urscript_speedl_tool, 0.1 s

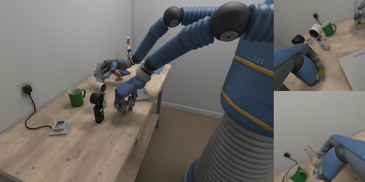R -263 468 1032, -54 43 -73, -80 0 59, 51, tips 27 35 197, 37 111 199, 7 112 199, -22 109 193. L -57 556 761, 0 100 0, 93 0 36, 20, tips 26 -50 199, 42 -96 200, 11 -96 200, -18 -68 91. Camera 1486, 1 50 87, 100 -1 0

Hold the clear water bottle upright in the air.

speedl(in_tool([0.083, -0.112, -0.043, 0.00, 0.00, 0.00]), a=5) # right
rq_move(196) # right
set_thumb([0.000, 0.000, 0.000]) # right
set_index([0.000, 0.000, 0.000]) # right
set_middle([0.000, 0.000, 0.000]) # right
set_ring([0.000, 0.000, 0.000]) # right
speedl(in_tool([-0.064, -0.011, -0.127, -0.02, -0.01, -0.54]), a=5) # left
rq_move(246) # left
set_thumb([0.000, 0.000, 0.000]) # left
set_index([0.000, 0.000, 0.000]) # left
set_middle([0.000, 0.000, 0.000]) # left
set_ring([0.000, 0.000, 0.000]) # left
